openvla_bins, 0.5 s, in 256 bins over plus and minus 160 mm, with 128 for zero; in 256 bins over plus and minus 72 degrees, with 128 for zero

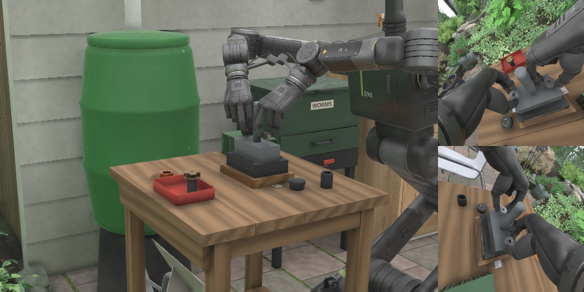R 79 -48 1696, 14 96 24, -9 25 -96, 18, tips 15 30 125, 24 62 125, 6 64 126, -10 43 56, -22 42 51. L 127 -36 1614, -12 91 39, 82 -13 56, 17, tips 15 -30 124, 24 -63 125, 7 -61 125, -10 -43 56, -22 -42 51. Base. Camera 519, 1 -97 -26

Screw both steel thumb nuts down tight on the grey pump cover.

128 128 128 128 128 128 9 128 128 128 128 128 128 128 128 128 128 128 128 128 128 128 128 131 129 128 128 128 6 128 128 128 128 128 128 128 128 128 128 128 128 128 128 128 128 128 128
